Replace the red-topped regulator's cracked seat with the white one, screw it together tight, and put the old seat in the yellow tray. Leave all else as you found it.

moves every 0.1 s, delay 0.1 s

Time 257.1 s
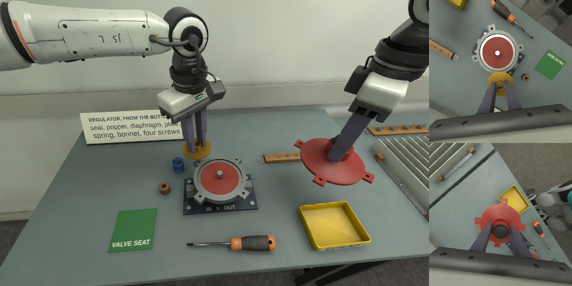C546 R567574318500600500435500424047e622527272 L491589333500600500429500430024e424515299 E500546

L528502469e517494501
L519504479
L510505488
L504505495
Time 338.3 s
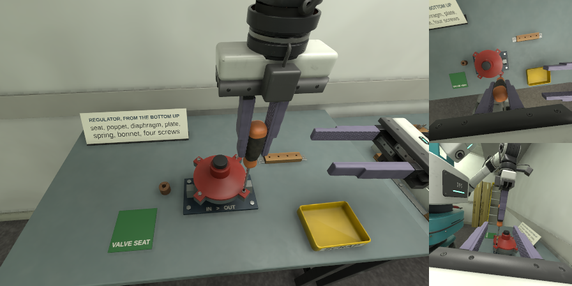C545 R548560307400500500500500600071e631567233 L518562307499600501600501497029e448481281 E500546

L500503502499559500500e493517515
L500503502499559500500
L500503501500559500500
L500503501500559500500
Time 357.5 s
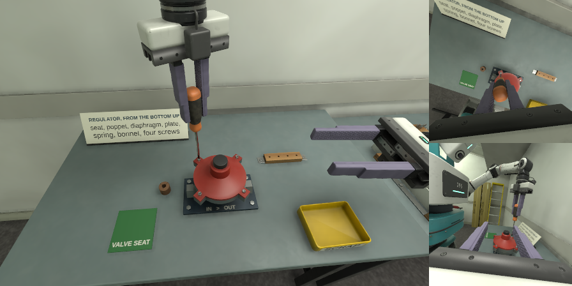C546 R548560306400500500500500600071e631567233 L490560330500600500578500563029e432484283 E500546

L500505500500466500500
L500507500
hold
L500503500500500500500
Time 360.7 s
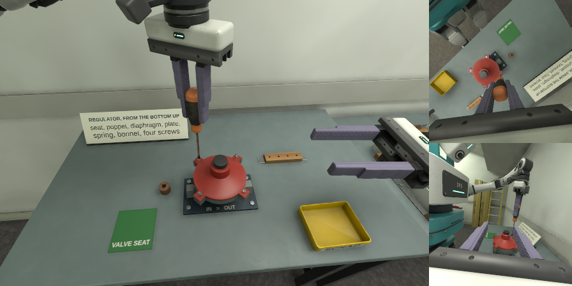C545 R548560306400500500500500600071e631567233 L491560330500600500406500534029e425507296 E500546

L499499501500444500500
L500500501500442500500
L499500501500442500500
L499500501500442500500e501490495
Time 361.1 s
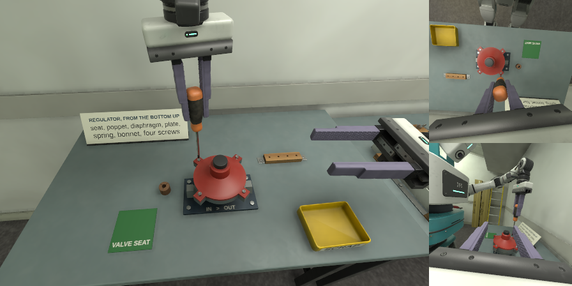C545 R548561307400500500500500600071e631567233 L491560330500600500408500461029e426504295 E500546

L499499501500442500500
L500499500500442500500
L499500500500442500500
L499500500500442500500e500487493
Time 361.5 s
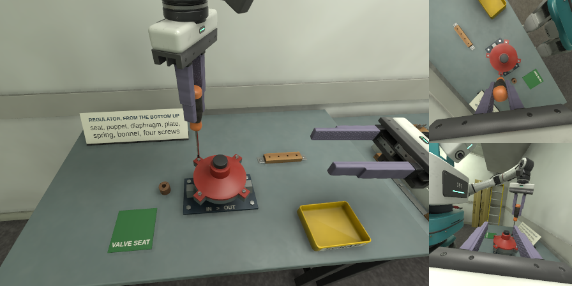C545 R548560306400500500500500600071e631567233 L491560331500600500472500404029e426500293 E500546

L499500499501442500500
L499500499501442500500
L499500499500442500500
L499499500500442500500e504487492
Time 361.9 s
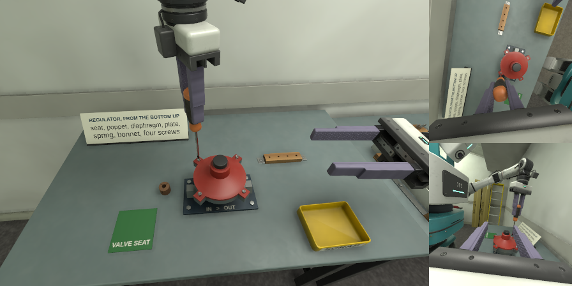C545 R548561307400500500500500600071e631567233 L490560330500600500557500418029e427495291 E500546

L500499499500442500500
L500499499500443500500
L500500499500443500500
L501500499500442500500e507486490
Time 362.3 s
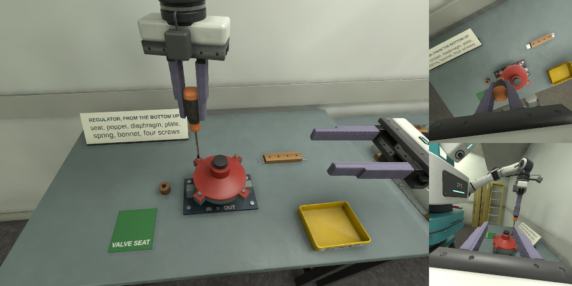C545 R548561306400500500500500600071e631567233 L490560330500600500600500491029e429490287 E500546

L501500499500442500500
L501499499500442500500
L501500499500442500500
L500502500500446501500
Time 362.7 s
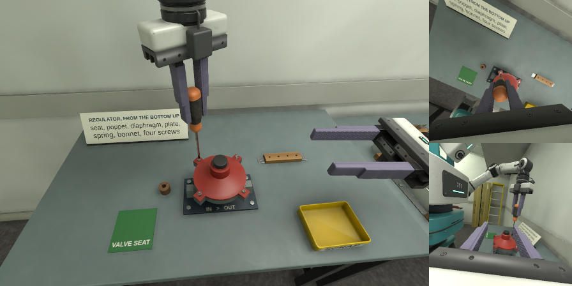C545 R548560306400500500500500600071e631567233 L490560330500600500570500571029e432484283 E500546

L500505500500467501500e509492493
L500506500500489500500
L500504500
L500503500500500500500
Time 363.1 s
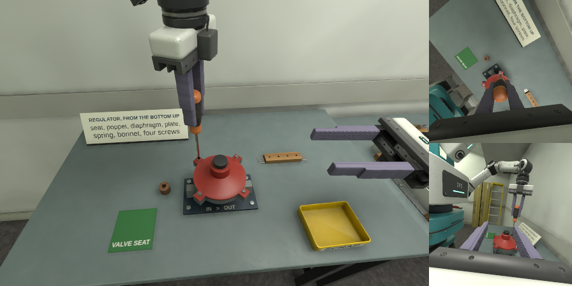C545 R548560307400500500500500600071e631567233 L490562330500600500536500593029e435481281 E500546

hold
hold
L499503500500525500500
L499503500500550500500
L499503501499558500500
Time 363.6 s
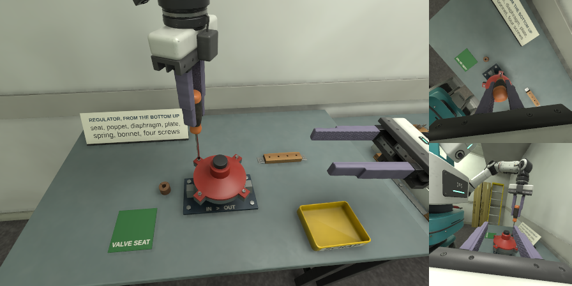C545 R548560307400500500500500600071e631567233 L490562330500600500549500587029e434481282 E500546

L499503501499559500500
L499503501500559499500e489513509
L499503501500559499500
L499503501499559500500
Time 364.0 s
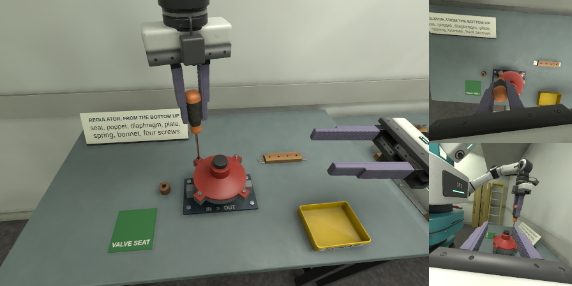C545 R548560307400500500500500600071e631567233 L490562330500600500598500519029e430487286 E500546

L500503502499559500500
L500503502499559500500
L500503501500560500500e495513507
L500503501500560499500
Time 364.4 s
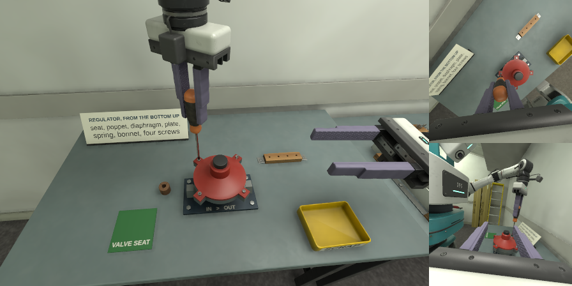C545 R548560307400500500500500600071e631567233 L490562330499600500577501436029e428493290 E500546

L500503501500559500500
L500503501500559500500
L500503501500559500500e497511506
L500503501499559500500
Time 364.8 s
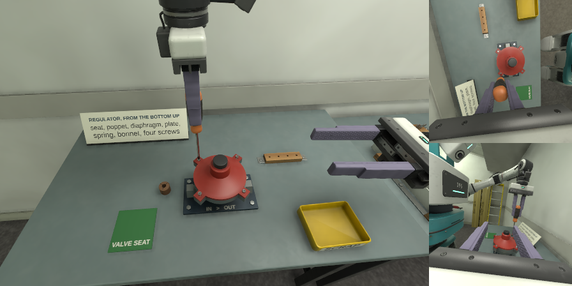C545 R548560307400500500500500600071e631567233 L491562330500600501499501400029e426498293 E500546

L501503501500559500500
L501503500500559500500
L500503500500559500500e498510504
L500503500500559499500
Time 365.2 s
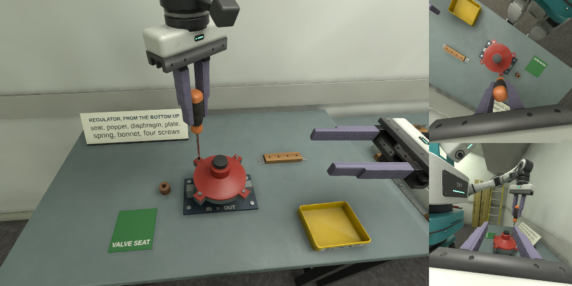C545 R548561307400500500500500600071e631567233 L491562330500600500423500437029e426503295 E500546

L500503500500559500500
L500503500500559500500
L500502500499555500500e500508503
L500499500500535500500
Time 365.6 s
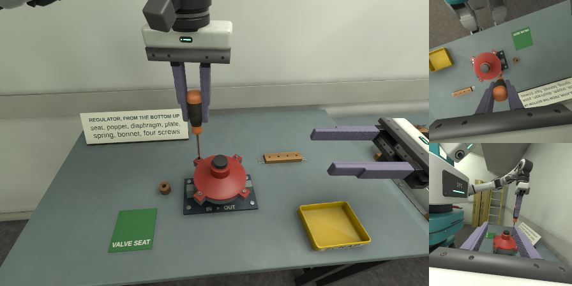C545 R548560307400500500500500600071e631567233 L491562330500600500402500519029e425507296 E500546

L500495500500509499500
L500494501500478499500
L499497501500454500500
L500499501500445500500
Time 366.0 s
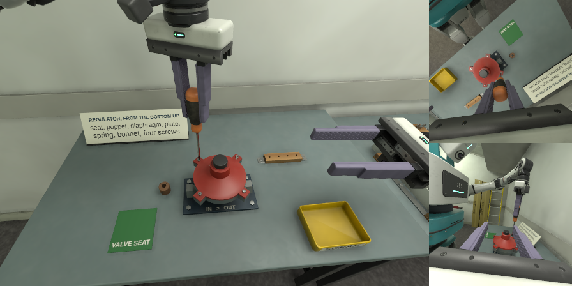C545 R548560306400500500500500600071e631567233 L491560330501600500406500534029e425507296 E500546

L500500501500443500500e500489495
L499500501500442500500
L499500501500442500500
L500499501500442500500
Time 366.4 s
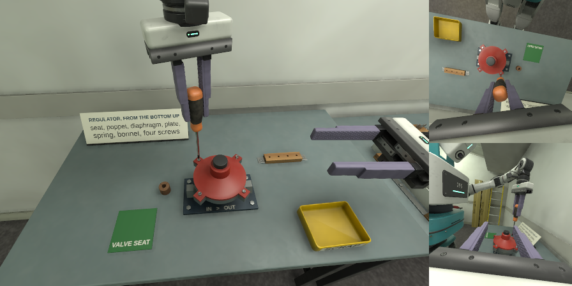C545 R548560307400500500500500600071e631567233 L491560330500600500413500451029e426503295 E500546

L499500500500442500500e501488494
L499499500500442500500
L499499500500442500500
L499500500500442500500
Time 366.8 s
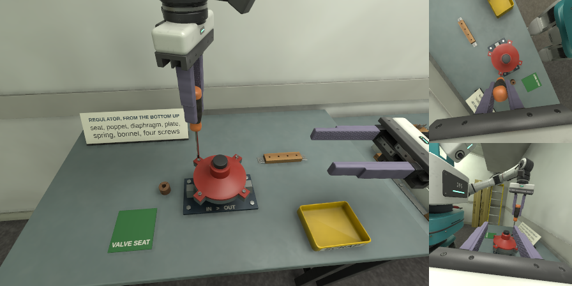C545 R548560307400500500500500600071e631567233 L491560331500600500483500402029e426498292 E500546

L499500499501442500500e501487493
L499500499501442500500
L499499499500442500500
L500500499500442500500e505487492
